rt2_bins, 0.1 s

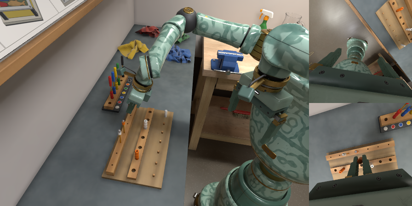R 556 -335 1026, 28 -20 -94, -57 -82 0, 13. L 349 -3 1199, 0 0 -100, 0 -100 0, 110. Base. Camera 737 231 1587, -33 -67 -67, -91 41 4

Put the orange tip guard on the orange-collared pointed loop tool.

0 134 128 127 128 128 128 255 128 128 128 128 128 128 0 128 128 128
